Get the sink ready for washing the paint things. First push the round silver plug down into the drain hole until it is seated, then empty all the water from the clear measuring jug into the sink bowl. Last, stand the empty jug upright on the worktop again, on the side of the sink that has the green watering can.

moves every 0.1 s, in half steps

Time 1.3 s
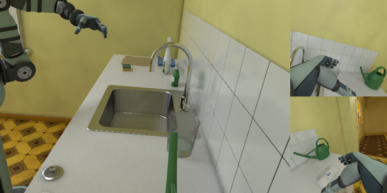C525 R382569379585549517518502402081t513490603i518589604m503590605r489590602e277540374 L452541470517540410401507484081t513510603i518411604m503411605r489410602e365519481

R498498502 L498500502
L500506498502504498500t500497501i500503501m500504500r500504500
L503518492507508493500t500493501i500507501m500507500r500507500
L508534483513514488500t500490501i500510501m500510500r500510500e521498508
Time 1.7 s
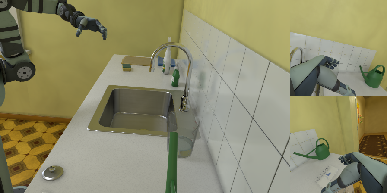C525 R382569379585549517518502402081t513490603i518589604m503590605r489590602e277540374 L452544468515542411401510488077t513505605i518417606m503416605r489415602e366519481

L511550473517520486500t500489500i500510500m500511500r500510500e528496515
L511560469518524484500t500489500i500510500m500511500r500511500e533496520
R498500502 L508562465522526481500t500489500i500510500m500511500r500511500e535498520
L506562461522528479500t500489500i500511500m500511500r500511500e540502512
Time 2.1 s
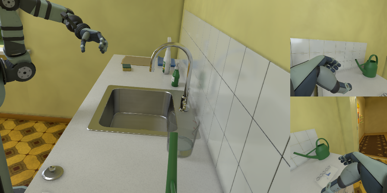C525 R382569379585549517518503402081t513490603i518589604m503590605r489590602e277540374 L454555462506552415402521505053t513493605i518428606m503428605r490428602e372518485

L503562459522526479500t500494500i500502500m500501500r500505500e540502514
L501564458522526479500t501483497i500508499m500504499r500504500e537504510
L497562456522526481500t500499500i500502500m500503500
L495564454522528481500t500498500i500503500m500502500
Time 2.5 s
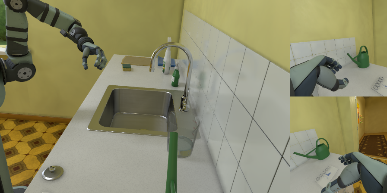C525 R382569379585549517518502402081t513490603i518589604m503590605r489590602e277540374 L454570452498565424411533531034t513482604i518436605m503435605r490434602e380519486

L492562451522528481500t499506501i500499500m500501500e537510490
L488564449522526479500e529510491
L484562447522526479500
L480562446522526479500t500501500
